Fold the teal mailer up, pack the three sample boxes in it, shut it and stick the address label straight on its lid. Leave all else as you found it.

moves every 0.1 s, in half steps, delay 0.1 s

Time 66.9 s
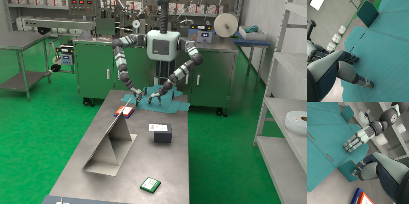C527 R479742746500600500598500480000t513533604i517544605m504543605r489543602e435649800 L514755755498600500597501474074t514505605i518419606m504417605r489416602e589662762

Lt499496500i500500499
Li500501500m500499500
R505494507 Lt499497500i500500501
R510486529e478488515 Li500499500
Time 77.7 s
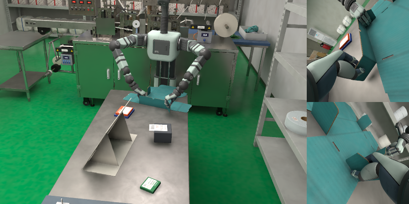C527 R486754767500600499598500480000t514533604i517544605m504542604r490540602e428653804 L540746727500600499600500501000t514468604i517457605m502459604r489462602e603653765

L479502510500554498500
L479502510502554498500
L481502510502554498500
L483502512500554498500
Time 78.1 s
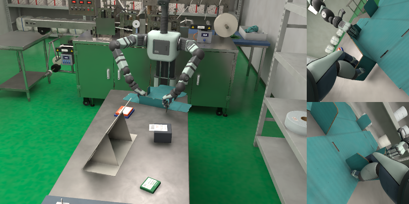C527 R486754767500600499598500480000t514533604i517544605m504542604r490540602e428653804 L536746728500600500592500462000t514468604i517458605m503459605r489462602e590652762

L482502514500554500500
L485502513500550498500
L490502510500532498500
hold
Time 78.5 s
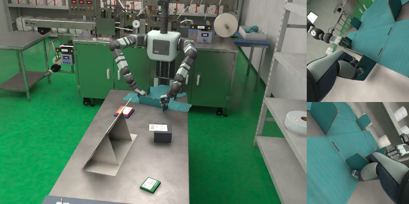C527 R486754767500600499598499480000t514533604i517544605m504542604r490540602e428653804 L533746730500600500572500430000t514468604i517458605m503459605r489462602e576654761

Lt501470483m501507496r502505497
hold
Rt500510497i500494498m500499499
R495522503t500503499i500498500m500499500
R496510499t500499500i500501500m500501500r500501500
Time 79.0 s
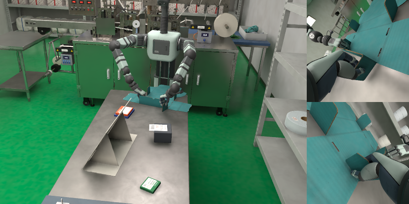C527 R486754767500600499598499480000t514533604i517544605m504542604r490540602e428653804 L533745730499600500570500429000t514468604i517458605m503459605r490461602e574654761

R496476499
R496436499t499499500i500502500m500501500r500502500
R500406502i500501500m500502500 Lt500470483r501504498
R507406506498498500500t499498500i500503500m500503500r500503500
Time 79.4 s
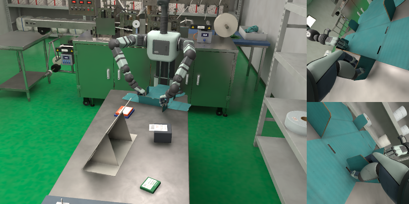C527 R485748766500600500598500479001t514530604i518546605m504543604r490541602e427648805 L532746729500600500570500429000t514467604i517457605m503459605r490462601e574654761

R534438512500488500500t499493500i500507500m500509501r500508500
R564478517500478498500t499489500i500510500m500512501r500514501e530496476
R579502520503472497500t499486500i500512501m500514501r500516500
R579504520502470498500t500484499i500512500m500513500
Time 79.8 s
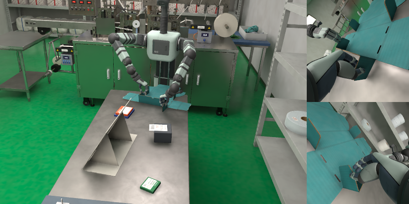C527 R491734768501600499599499487016t513524605i518552605m504552605r490549602e429639806 L532746730500600500571500429000t514467604i517457605m503459604r490462601e575653761

R579502520500470498500t500483498i500512500m500512500r500511500
R575508521500472498500t500486499i500512500m500511500r499512500
R556540517500480498500t500492500i500512500m500511500r499514500
R532574511498488498500t500494501i500511500m500511500r500514500
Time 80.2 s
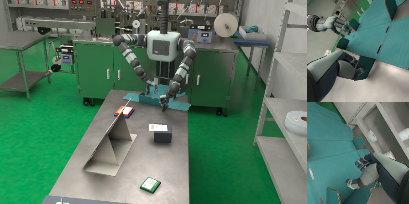C527 R508736772502600501600498509050t513505603i518568606m504568605r490565602e440641798 L532746730500600500571500429000t514467604i517457605m503459604r490462601e575653761

R519592508500492498500t500493501i500511500m500511500r500513500
R515586507500494500500t500493501i500509500m500510500r500510500
R511554507498496500500t500496500 Lt499470483r500502499
Re502526498
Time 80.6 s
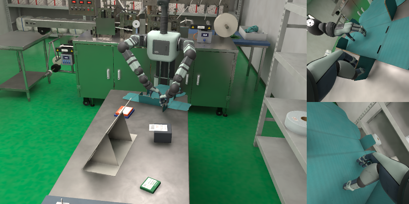C527 R514753774503600502599497516074t513495605i518582606m504581605r490582602e448653793 L532746730500600500571500429000t514467604i517457605m503459604r490462601e575654761

R499510504t500503501
Rm500505501
R497510503t500504501m500506501
R497512503t500505501
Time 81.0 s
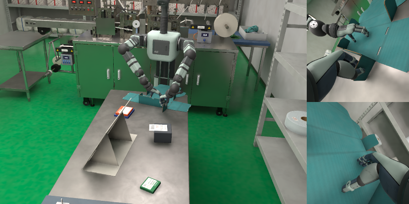C527 R515754774504600500599496517078t513492604i518584606m504581605r489584602e448655793 L532746730500600500571500429000t514467604i517457605m503460604r490463601e575654761

R497526503m499507501
R499536504t499506501
Rm498509501
R493530505t498510502m498511501
R493526505503500503500t498511502m498513501
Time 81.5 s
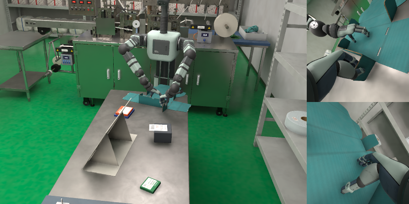C527 R515754774504600499598496517080t513489603i518584606m504579604r489584602e448656793 L532746731500600500571500429000t514467604i517457605m503460604r490463601e574654761

Rt499512502m498513501
Rt498512502m498513501
R497524505m498514501
Rt498512503
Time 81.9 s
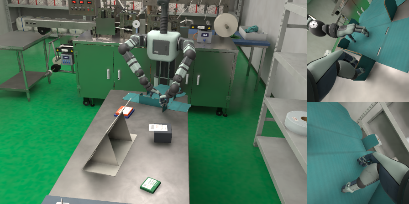C527 R515754774504600500598496517079t513491603i518584606m504581605r489584602e448656793 L532746730500600500571500429000t514467604i517457605m503460604r490463601e574654761

Rt498512502m498514500
Rt498513503m498514500
Rt498513502
Rt499510502m500505500 Lt498470483
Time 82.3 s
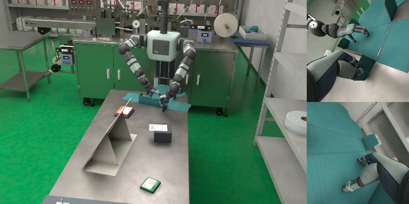C527 R515754773503600500599497517080t513492604i518584606m503588605r489584602e448655793 L532746730500600500571500429000t514467604i517457605m503460604r490463601e574654761

Rt499511502i500497501m501497500 L502496498500498500500t498477489i499515493m501505497
Rt499516503i500494502m501492501 L504496499500478500500t499492497i500505498m500502499r500501500
Rt499518503i500493501m501491501 L507496497500458500500t500501500i500500499m500499500r500499500
L511496496500448500500i500499500e567500503
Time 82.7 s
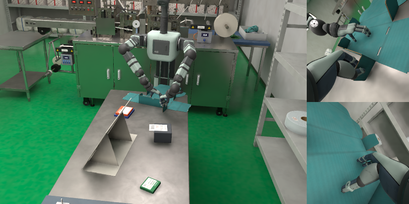C527 R515754773503600500599497517080t514491604i518583606m503592604r489584602e449655793 L533746730500600500575500434000t514468604i517456605m503459605r489463601e577654761

R495524505 L511496496500446498500t500500499i500499500m500499500r500499500e567504503
L511500498500446498500i500499500m500499499r500499500e562502508
L511500498500446500500t500501500i500497500m500497500r500497500
L513496499500444500500t499505500i500493500m500491500r500493500
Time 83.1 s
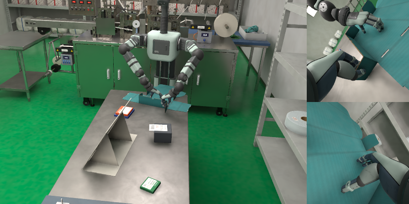C527 R515754773503600500599497517080t514491604i518582606m503590604r489584602e449656793 L535746729501600500594499467002t514471604i517455605m503458605r489460602e590653762

L515486499500444500500t499510500i500490500m500487500r500483499
L513466499500454500500t499512500i500488500m500486500r500477499
L512446503500466500500i500490501m500489501r502483498
R493526505 L513432524500490500500t500504501r501493500
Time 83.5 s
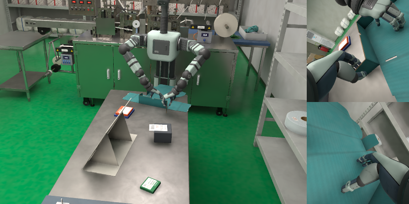C527 R515754773503600500599497517080t514491604i518582606m503590604r489584602e449656793 L538742729501600500600499505021t513479604i517445605m503445604r489443602e603651765

L519430552500510498500t500500501r500501501
L528440582500524498500i500499500m501499500e556462533
L536456605500532500500t500499500e564476541
L539476618502534500500r500501500
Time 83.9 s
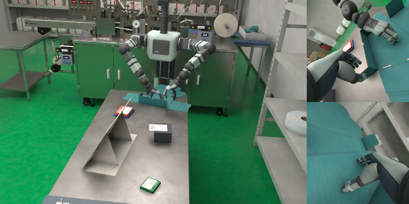C527 R515754773503600500598497517080t514491604i518582606m503590604r489584602e449656793 L542728739501600500600499503031t513483605i517439606m503439605r490437602e613642771

L539494624502536498500
L536510621502536498500
L536522621502534500500
L536532621502534500500e535522526
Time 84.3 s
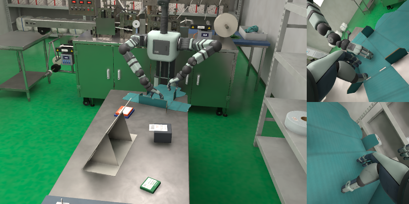C527 R515754773503600500598497517080t514491604i518582606m503590604r489584602e449656793 L549726764501600500597499478031t513482605i517439606m504439605r489438602e625640780

L530536610500532500500e525524518
L519524568500520500500e512518511
L507510524502508500500
hold
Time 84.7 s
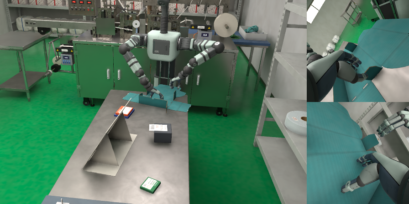C527 R515754773503600500599497517080t514491604i518582606m503590604r489584602e449656793 L555732786501600500591499458031t513482605i517439606m504439605r490438602e631644784

hold
L498518498
L498536498
L498546498
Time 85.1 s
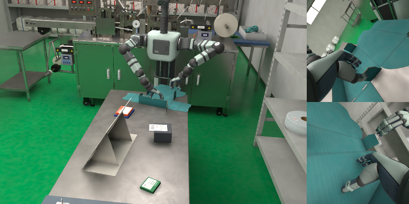C527 R515754773503600500598497517080t514491604i518582606m503590604r489584602e449656793 L555734786500600500590500457031t513482605i517439606m504439605r490438602e630645784

L499542496
L498528498498500502500
hold
L500500500500500500500
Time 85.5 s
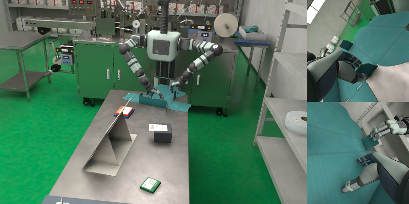C527 R515754773503600500598497517080t514491604i518582606m503590604r489584602e449656793 L555742786500600500590500457031t513482605i517439606m504439605r490438602e627648780

hold
hold
Lt500498500i500503500m500502500r500502500
Lt500495500i500506500m500505500r500505500
Lt500495500i500506500r500505500
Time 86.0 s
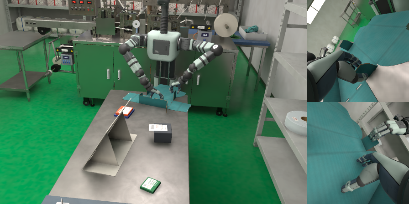C527 R515754773503600500598497517080t514491604i518582606m503590604r489584602e449656793 L555742786500600500590500457030t513482605i517439606m504439605r490438602e627648780

Lt500495500i500507500m500505500r500505500
Lt500495500i500506500m500505500r500505500
Lt499496500i500507500m500505500r500505500
Lt499495500i500507500m500505500r500505500
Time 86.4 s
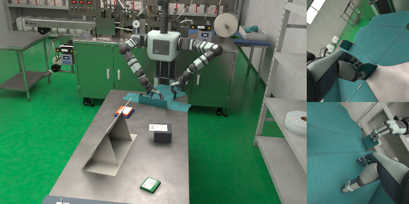C527 R515754773503600500598497517080t514491604i518582606m503590604r489584602e449656793 L555742786500600500590500457017t513476605i517448606m504445605r490445602e627648780

Lt500495500i500507500m500505500r500505500
Lt500495500i500507499m500505500r500505500
Lt500495500i500505499m500505500r500505500
Lt500498500m500505500r500505500
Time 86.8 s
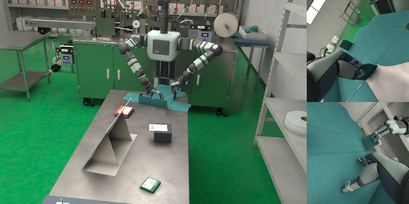C527 R515754773503600500598497517080t514491604i518582606m503590604r489584602e449656793 L555742786500600500590500457004t513470605i518456606m504452605r489451602e627648780

Lt500500499m500505500r500505500
Lt501491497i499506498m500501499r500507500
Lt502483494i499510496m500501498
Lt502478491i499513494m500503497
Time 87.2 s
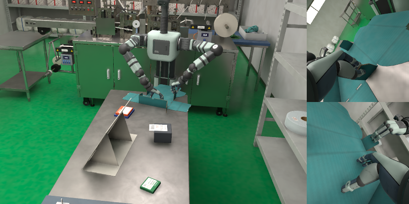C527 R515754773503600500598497517080t514491604i518582606m503590604r489584602e449656793 L555742786500600500590500457000t513470605i517457606m504457605r489458603e627648780

Lm500503498r501504498
L498498498i499514494r501505497
L491490484
L481480465
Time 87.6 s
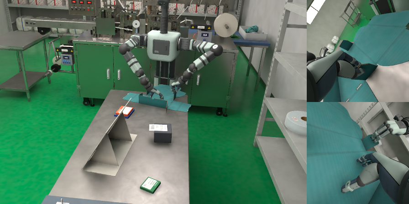C527 R515754773503600500598497517080t514491604i518582606m503590604r489584602e449656793 L555742786501600500590500457000t513467604i515457606m504457604r489459603e627648780

L476480451500502500500
L473484447498506500500
L470492444498508502500
L468502443498508502500t499481492
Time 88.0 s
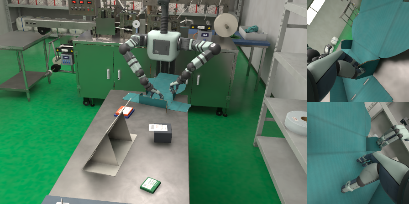C527 R515754773503600500599497517080t514491604i518582606m503590604r489584602e449656793 L551739777501600501589499454000t515467604i514457605m504457604r489460602e622645776

L469510446498510502500
L468518450498512502500
L470528452500510502500t497482492i502515494r501501500
L474532459500508502500
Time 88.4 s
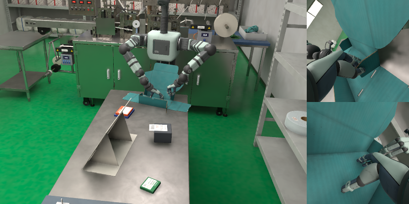C527 R515754773503600500599497517080t514491604i518582606m503590604r489584602e449656793 L546742767501600501585500447000t515467604i514457606m504456604r490464600e612645770

L485522474t496482492
Lt495482492i499513494
L497502493
hold
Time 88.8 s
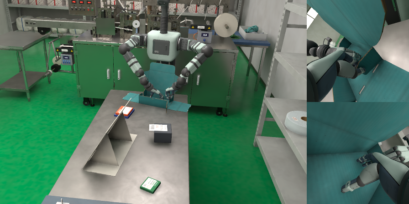C527 R515754773503600500599497517080t514491604i518582606m503590604r489584602e449656793 L544745764500600501583500445000t515467604i517457606m504456604r491463601e606647767

hold
L497502493t495482493
L495516493t494484494i501511496m500502499r499499500
L495530493t494485494
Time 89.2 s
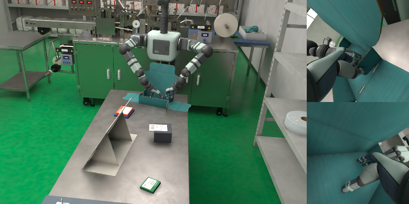C527 R515754773503600500599497517080t514491604i518582606m503590604r489584602e449656793 L544746763500600501583500445000t514468605i516458605m504457604r490463601e606648767

L498536498t495485494i500509496
L502534500t496486494i498507497m500501499
L504528499t499487495
L502520498i499509496
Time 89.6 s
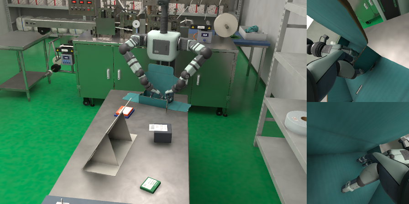C527 R515754773503600500599497517080t514491604i518582606m503590604r489584602e449656793 L543751763500600500584500445000t508467604i518456606m503456604r490462601e604651766

L502518498t502489496i499511496
L502518498i499510496
L502518498t503489496
L504518499
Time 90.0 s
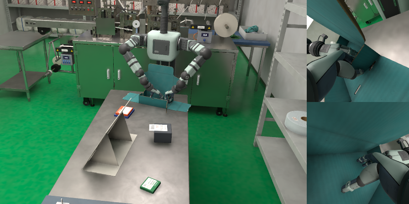C527 R515754773503600500599497517080t514491604i518582606m503590604r489584602e449656793 L543752763500600500583500445000t509467604i518457606m503456604r490462601e604652766

L504520499
L504520499t504487496i499508497m500501500
L504520499
L504520499
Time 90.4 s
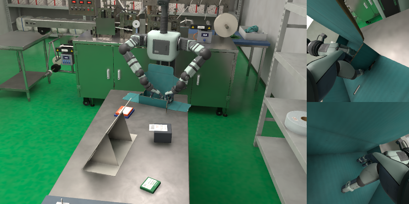C527 R515754773503600500599497517080t514491604i518582606m503589604r489584602e449656793 L543753763500600500584500445000t510468604i518458605m503456604r490462601e603652765

L506520499
L506518499
hold
hold
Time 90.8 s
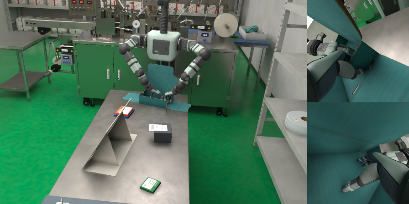C527 R515754773503600500599497517080t514491604i518582606m503589604r489584602e449656793 L543754763500600500584500445000t510468604i518458605m503456604r490462601e603653765

Lt504487496
hold
R493518505r500496500
R495482505 L506518501
R495438503 L506520501
R502400500t500510501 L505520503
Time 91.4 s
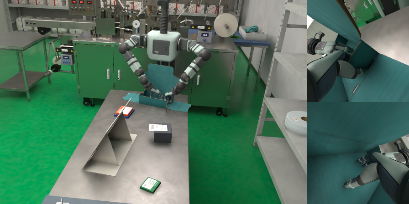C527 R515751774502600501599497517065t512504606i518578607m503584605r489581602e448654793 L543755762500600500583500445000t512468604i518458606m503456604r490462601e603653765

R494392501500502498500t500505500i500498500m500498500r500499500 L505520503
R464420494501508496500t500488498i500505499m500500499e454450529
R461462489501508496500t500490498i500502499m500497500r500496500e455482525 L505522503
Rt500493498i500501499m500495500r500496500e484500509 L503524503
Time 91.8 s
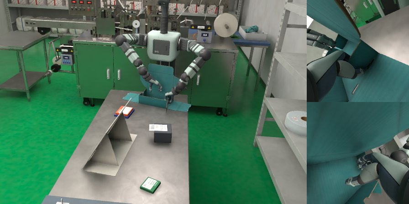C527 R511732773504600501599496513064t512504606i518579606m504583605r489580602e442640797 L543755762499600500583500445000t512468604i519457606m503456604r490462601e603653765

Rt500500499i500498499m500495500r500496500
Rt500503500i500497500m500495500r500496500
R500500500t500504500i500496500m500495500
Rt500501500i500499500m500499500 L505524503
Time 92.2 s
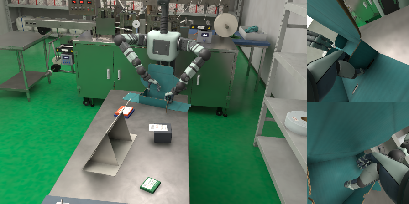C527 R510732772505600501599495513062t513502605i518577606m504576605r490574602e440640798 L543755762500600500583500445000t512468604i519457606m503456604r490462601e603653765

Rt500506500i500497500m500499500
Rt500501500i500499500m500498500
R477496495498504498500t500501500m500499500
R443488489497512493500t500506500i500497500m500497500
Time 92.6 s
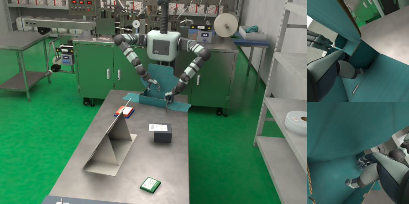C527 R509732773505600501599495513055t513506605i518574606m504574605r490574602e440640798 L543755762500600500583500445000t512468604i519457606m503456604r490462601e603653765

R422484484498516489500t500500499i500499500m500499500
R417484485498516489500t500498500m499500500r500501500
R406490491498518489500t500497500m500501500r500500499
R391498500499522487500r500500499
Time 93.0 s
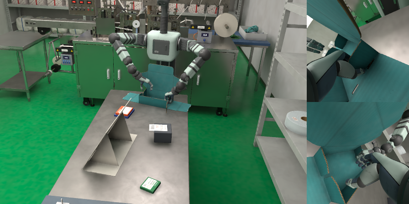C527 R493729769512599498599488502054t512506605i518573606m503573605r490574602e428639806 L543755762500600500583500445000t512468604i519457606m503456604r490462601e603653765

R388516522499524485500r500499500e424526579
R399534545499524487500r500500501e429536584
R419554568499526487500
R438564582499526487500
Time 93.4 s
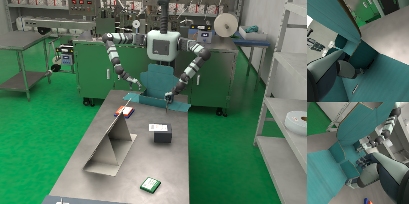C527 R471733775520598494597479484055t512505605i518573606m504573605r490574602e413643822 L543755762500600500583500445000t512468604i519457606m503456604r490462601e603653765

R440564583499524487500
R432556575499522487500
R446540549500516490500
R475518521501508496500
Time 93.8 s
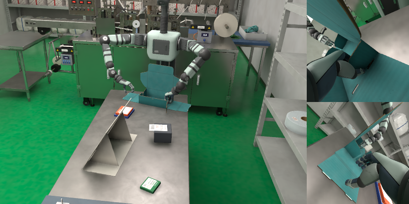C527 R457746792528595489590470468055t512505605i518573606m504573605r490574603e404652840 L543755762500600500583500445000t512468604i519457606m503456604r490462601e602653765

R498504502
hold
hold
R502510498
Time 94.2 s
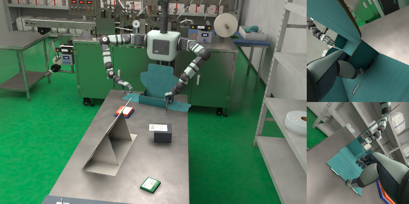C527 R456747793529595489589469467055t512505605i518573606m504573605r490574603e403654844 L543755762500600500583500445000t512468604i519457606m503456604r490462601e602653765

R503524497502500502500
R505530495
R508526494502500502500
R512516494
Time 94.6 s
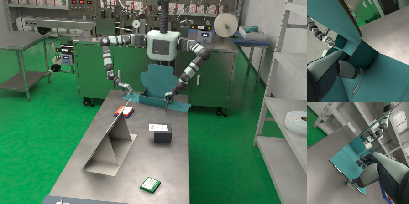C527 R456752792528595490589470467055t513505605i518573606m504573605r490574603e404656841 L543755762500600500583500445000t512468604i519457606m503456604r490462601e602653765

R515512497 L505522503
R520512494
R520512494t499505501 L505524503
R522512495t499507501
